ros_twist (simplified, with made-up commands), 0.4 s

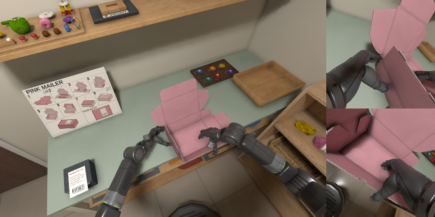R 441 -157 848, -19 4 -98, 96 23 -17, 96, tips 15 -13 122, 21 106 124, 4 103 126, -13 107 121, -28 104 102. L 540 35 875, -8 -86 -50, -99 1 14, 95, tips 15 6 123, 21 -105 124, 4 -104 126, -12 -105 122, -28 -103 103. Base. Camera 169 130 1640, 58 -13 -80, -28 -96 -4

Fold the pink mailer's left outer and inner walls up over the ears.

right_twist: {linear: {x: 0.045, y: 0.008, z: 0.022}, angular: {x: 0.00, y: 0.00, z: 0.00}}
right_gripper: {position: 0.096}
right_thumb: {thumb_x: 0.001, thumb_y: 0.008, thumb_z: 0.001}
right_index: {index_x: 0.000, index_y: 0.000, index_z: 0.000}
right_middle: {middle_x: 0.001, middle_y: 0.010, middle_z: -0.001}
right_ring: {ring_x: 0.000, ring_y: 0.000, ring_z: 0.000}
right_little: {little_x: 0.000, little_y: 0.000, little_z: 0.000}
left_twist: {linear: {x: -0.038, y: -0.008, z: 0.005}, angular: {x: -0.05, y: -0.09, z: 0.01}}
left_gripper: {position: 0.093}
left_thumb: {thumb_x: 0.000, thumb_y: 0.000, thumb_z: 0.000}
left_index: {index_x: 0.000, index_y: 0.000, index_z: 0.000}
left_middle: {middle_x: 0.000, middle_y: 0.000, middle_z: 0.000}
left_ring: {ring_x: 0.000, ring_y: 0.000, ring_z: 0.000}
left_little: {little_x: 0.000, little_y: 0.000, little_z: 0.000}
cmd_vel: {linear: {x: 0.000, y: 0.000}, angular: {z: 0.000}}
